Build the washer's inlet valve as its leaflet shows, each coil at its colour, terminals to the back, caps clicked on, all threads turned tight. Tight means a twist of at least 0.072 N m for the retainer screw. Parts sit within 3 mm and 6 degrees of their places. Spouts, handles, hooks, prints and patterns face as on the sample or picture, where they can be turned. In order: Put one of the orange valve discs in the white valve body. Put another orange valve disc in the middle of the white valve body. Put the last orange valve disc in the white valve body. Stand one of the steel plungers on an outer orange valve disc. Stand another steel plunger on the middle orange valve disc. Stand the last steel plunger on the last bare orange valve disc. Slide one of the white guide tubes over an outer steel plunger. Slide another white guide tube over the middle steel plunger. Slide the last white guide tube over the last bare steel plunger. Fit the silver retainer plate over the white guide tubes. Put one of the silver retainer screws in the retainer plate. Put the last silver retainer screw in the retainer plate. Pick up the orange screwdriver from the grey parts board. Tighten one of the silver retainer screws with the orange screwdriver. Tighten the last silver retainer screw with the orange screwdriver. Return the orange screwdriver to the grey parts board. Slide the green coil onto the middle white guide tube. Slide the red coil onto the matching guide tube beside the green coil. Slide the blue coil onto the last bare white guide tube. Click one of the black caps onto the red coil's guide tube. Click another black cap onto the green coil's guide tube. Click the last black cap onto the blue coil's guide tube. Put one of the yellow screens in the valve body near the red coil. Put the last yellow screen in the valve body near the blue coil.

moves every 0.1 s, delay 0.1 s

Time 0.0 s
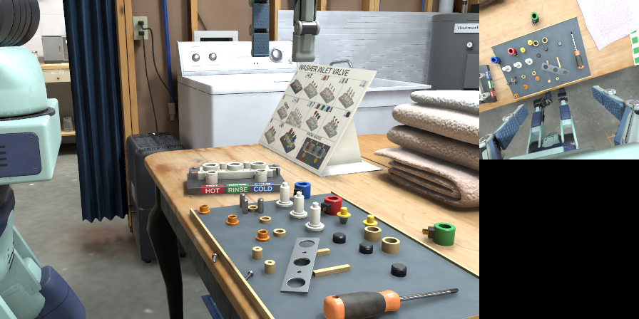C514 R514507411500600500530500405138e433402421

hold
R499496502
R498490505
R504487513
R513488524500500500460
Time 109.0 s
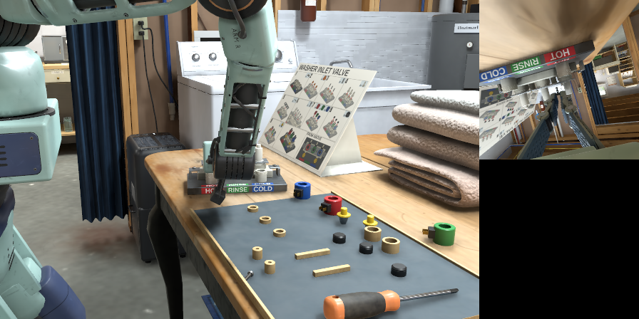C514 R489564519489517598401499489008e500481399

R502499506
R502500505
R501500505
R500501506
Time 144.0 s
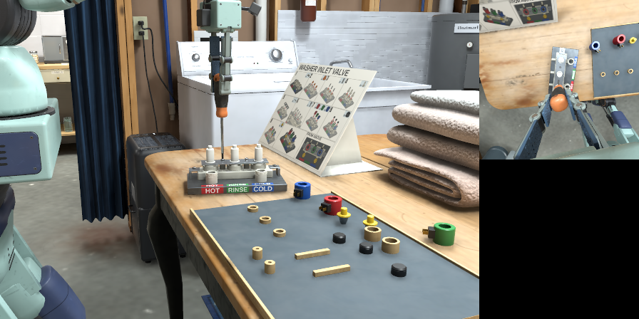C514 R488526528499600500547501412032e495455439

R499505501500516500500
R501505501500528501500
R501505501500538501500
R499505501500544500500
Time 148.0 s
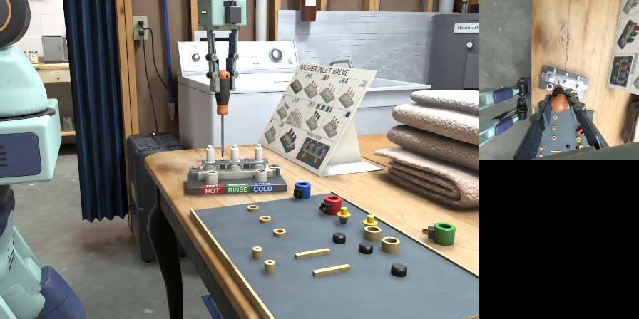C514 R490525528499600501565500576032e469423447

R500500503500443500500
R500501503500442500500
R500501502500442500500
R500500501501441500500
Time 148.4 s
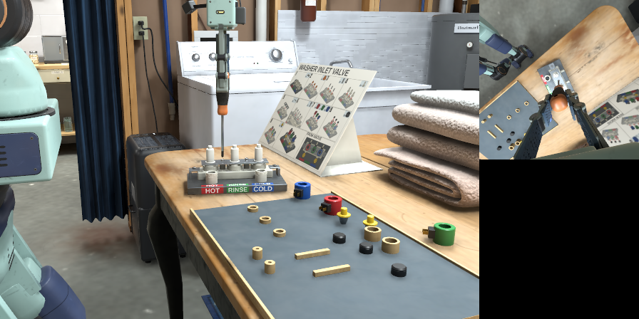C514 R490525529499600500484499599032e476429445

R499500500501441500500e517516492
R497500501500441499500
R496501502500442499500
R498500501500441500500
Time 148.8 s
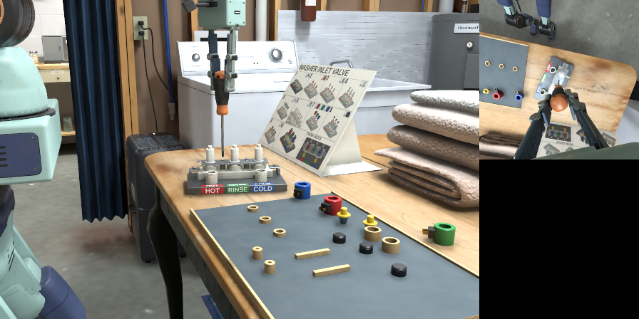C514 R489525529499600501414499551032e482436443

R498500499500441500500
R498500499500441500500
R498501499500441500500
R499500499500441500500
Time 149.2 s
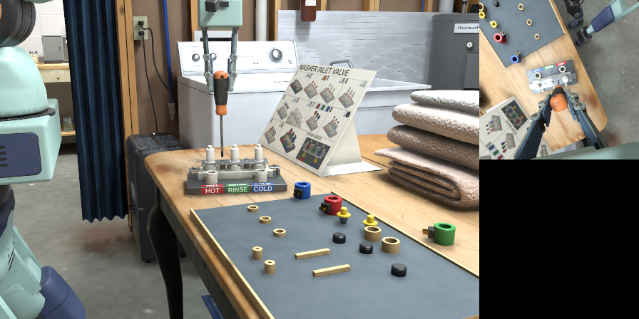C514 R488525529499600501406499465032e487442441

R499500499500442500500
R499500499500442500500
R499501498500441500500
R500500498500442500500
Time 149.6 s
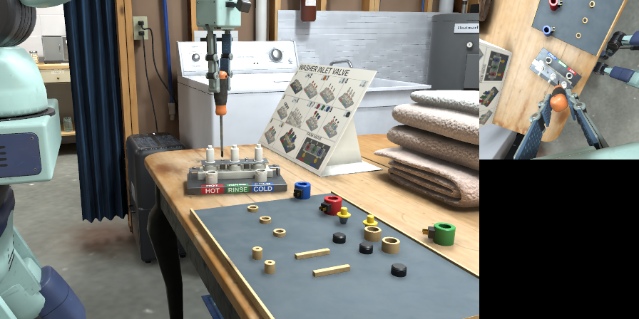C514 R488525528499600501466500406032e492449440

R501500498500440500500
R501500498500445500500
R501500499500458500500e506513499
R499500499500473499500
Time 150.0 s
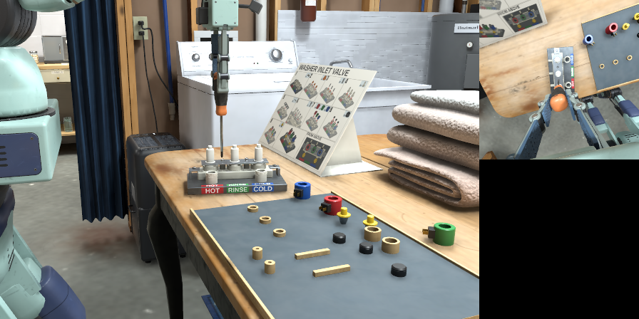C514 R488525528499600501543502410032e495455439

R499500499500485499500
R500500500500493500500
R501500500
hold
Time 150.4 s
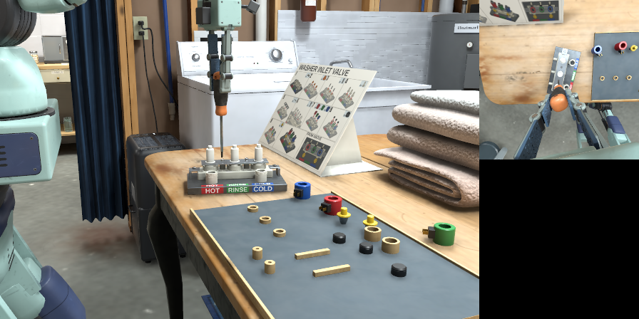C514 R488525527499600501556501417032e495456439

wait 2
R500501500
R501503501
R501505501
R500506500
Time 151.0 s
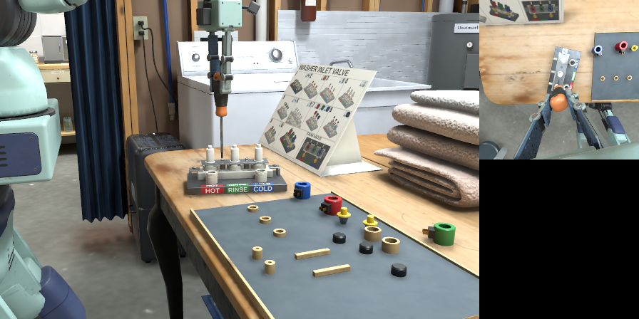C514 R489526528499600501555501417032e495457439

R499506500500508500500
R499506501500519500500
R500506501500531501500
R500505501500541501500
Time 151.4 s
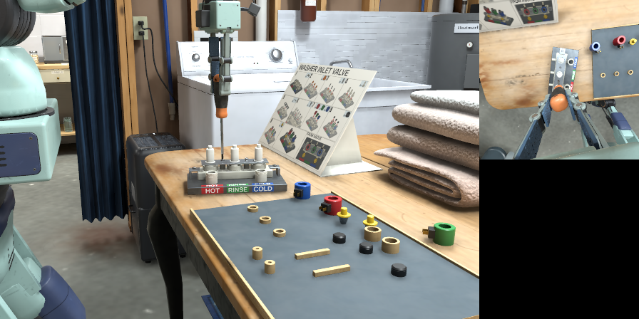C514 R488527528499600501539501408032e494455440

R499505501500546500500
R499505501500547500500
R500505501500547500500
R500505501500548500500
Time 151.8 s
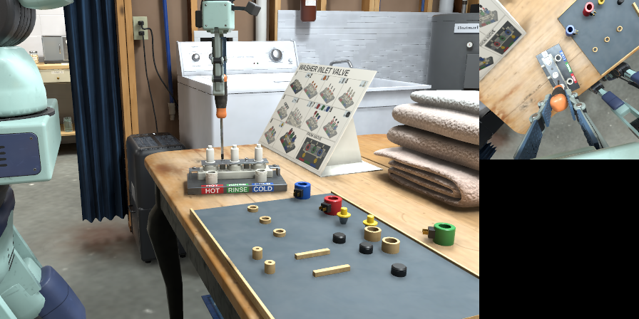C514 R488527528499600501473501404032e491448440

R500505501500547500500
R500505501500547500500
R502504500500547501500
R502505500500547501500
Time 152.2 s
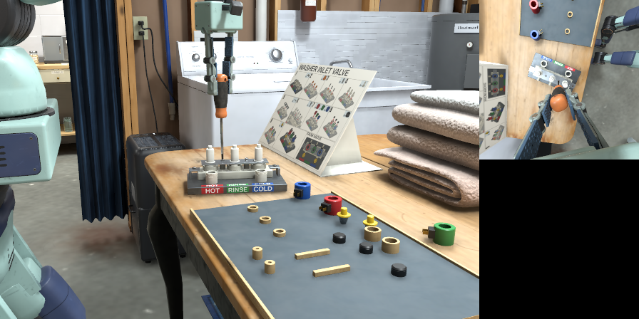C514 R488527529499600501417500444032e487442441

R501505501499547500500
R501505501499548500500
R501505501499547500500
R501505499500547500500
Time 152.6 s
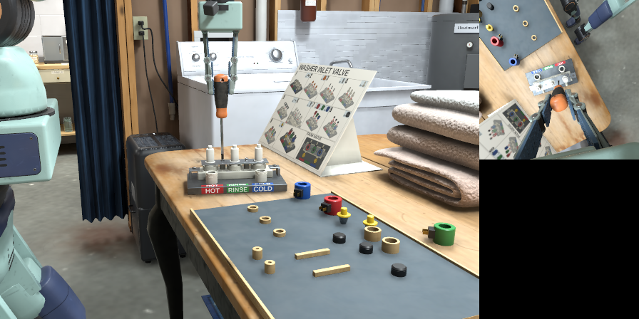C514 R489527529499600501401499510032e483436443

R501504499500548500500
R501505500499548500500
R502505500499548501500
R502505500499547501500
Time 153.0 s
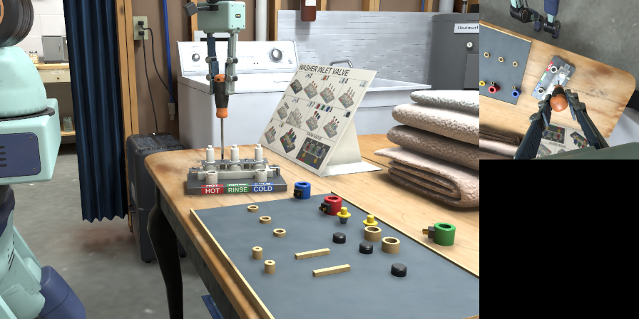C514 R489527529499600501431499573032e477431445

R500504498500547500500
R500504498500547500500
R500505498500548500500
R501505500499547501500
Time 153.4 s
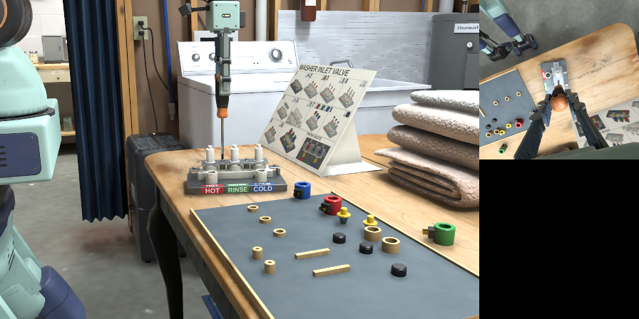C514 R490527528499600501494498600032e472426447

R499505500499547500500
R499504498500547500500
R499505499500547500500
R501504499500544501500
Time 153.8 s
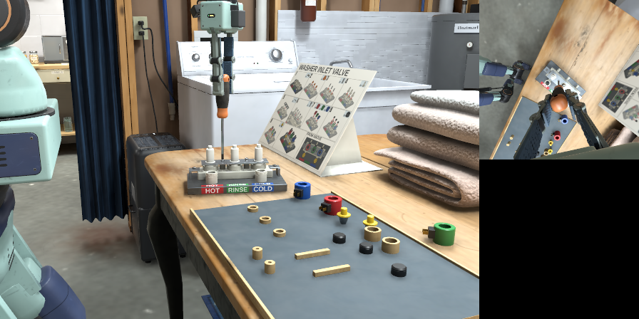C514 R489527528499600501560500580032e466422450

R499505499500536500500
R500505499500525500500
R500505500500512500500
hold
